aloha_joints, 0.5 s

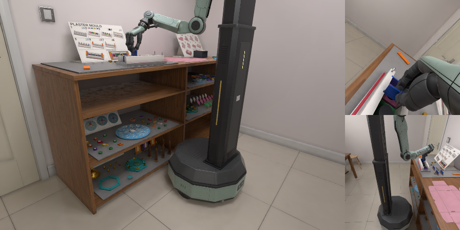R joints -23 5 101 40 -84 -61, 442 316 984, 1 14 -99, 4 99 14, 0, tips 20 46 148, 30 65 150, 8 64 150, -13 52 67. Torso joints 826. Base. Camera -679 1174 1045, 62 -70 -35, -74 -67 2
[-0.405, 0.081, 1.759, 0.700, -1.461, -1.060, 0.00, 0.020, 0.046, 0.148, 0.030, 0.065, 0.150, 0.008, 0.064, 0.150, -0.013, 0.052, 0.067, 0.826, 0.000, 0.000, 0.000]

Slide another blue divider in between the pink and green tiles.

[-0.404, 0.069, 1.771, 0.688, -1.440, -1.035, 0.00, 0.018, 0.054, 0.145, 0.029, 0.061, 0.148, 0.008, 0.060, 0.147, -0.013, 0.052, 0.067, 0.826, 0.000, 0.000, 0.000]
